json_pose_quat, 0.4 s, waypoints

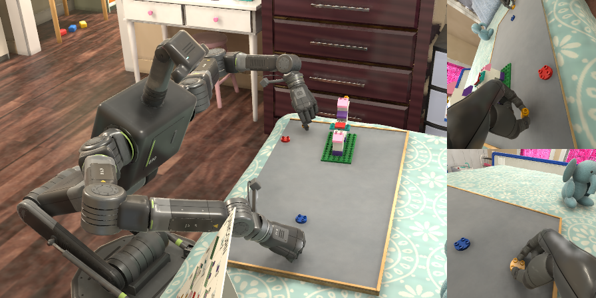R 658 -138 30, -14 48 -86, 96 28 1, 6, tips 16 31 124, 16 60 125, 6 45 63, -10 42 56, -22 41 51. L 412 483 36, 21 16 -96, -62 78 0, 3, tips 15 -34 124, 16 -60 125, 7 -44 67, -10 -40 59, -21 -40 54. Base. Camera 1181 -1218 1000, -48 73 -49, 85 52 -5
{"right": {"position": [0.658, -0.138, 0.030], "rotation": [0.206, -0.579, -0.773, -0.158], "gripper": 0.006, "thumb": [0.016, 0.031, 0.124], "index": [0.016, 0.060, 0.125], "middle": [0.006, 0.045, 0.063], "ring": [-0.010, 0.042, 0.056], "little": [-0.022, 0.041, 0.051]}, "left": {"position": [0.412, 0.483, 0.036], "rotation": [0.129, -0.327, 0.935, 0.043], "gripper": 0.003, "thumb": [0.015, -0.034, 0.124], "index": [0.016, -0.060, 0.125], "middle": [0.007, -0.044, 0.067], "ring": [-0.010, -0.040, 0.059], "little": [-0.021, -0.040, 0.054]}, "base": [0.000, 0.000, 0.000]}

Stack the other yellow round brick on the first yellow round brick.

{"right": {"position": [0.657, -0.137, 0.026], "rotation": [0.208, -0.579, -0.773, -0.155], "gripper": 0.000, "thumb": [0.016, 0.044, 0.121], "index": [0.017, 0.050, 0.122], "little": [-0.021, 0.041, 0.052]}, "left": {"position": [0.415, 0.485, 0.036], "rotation": [-0.137, -0.326, 0.934, -0.046], "gripper": 0.000, "thumb": [0.016, -0.048, 0.120], "index": [0.018, -0.047, 0.121], "middle": [0.007, -0.045, 0.063], "ring": [-0.010, -0.041, 0.057], "little": [-0.021, -0.041, 0.052]}}
